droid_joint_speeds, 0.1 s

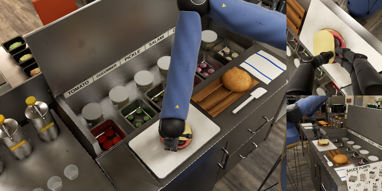R joints 112 -5 -127 110 -72 13 97, 608 23 191, 6 -41 -91, -14 90 -41, 3, tips 0 -14 177, 15 12 178, -15 11 178. Torso joints 787. Base. Camera 376 699 1369, 30 -56 -77, -92 -40 -7

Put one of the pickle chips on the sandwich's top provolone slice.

[0.03, -0.03, 0.05, -0.02, -0.03, 0.06, 0.01, 0.88, 0.000, 0.014, -0.001, 0.000, 0.000, 0.000, 0.000, 0.000, 0.000, 0.001, 0.000, 0.000, 0.00]
